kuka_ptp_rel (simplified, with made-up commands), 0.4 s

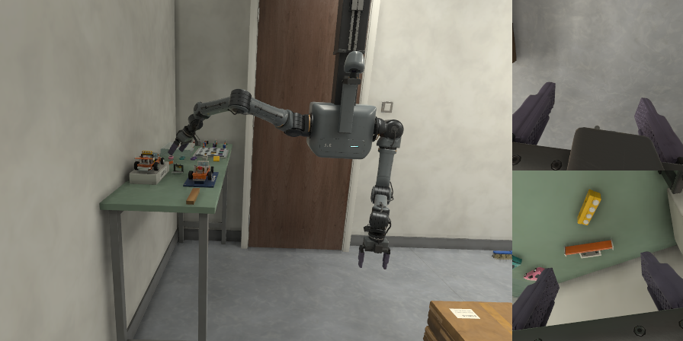R joints 122 47 81 92 44 -1 -131, -29 -879 944, -20 -55 -81, 95 -32 -2, 94. L joints 6 -2 -18 88 -3 -94 21, 450 107 582, 0 0 -100, 0 -100 0, 94. Torso joints 285. Base. Camera 1813 -384 1325, -97 -3 -25, -4 100 5

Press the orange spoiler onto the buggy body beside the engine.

R: PTP_REL {A1 -1.35, A2 5.87, A3 3.67, A4 -4.73, A5 -4.77, A6 -3.13, A7 2.01}
L: PTP_REL {A1 0.01, A2 -0.02, A3 -0.04, A4 -0.06, A5 0.01, A6 0.06, A7 0.03}
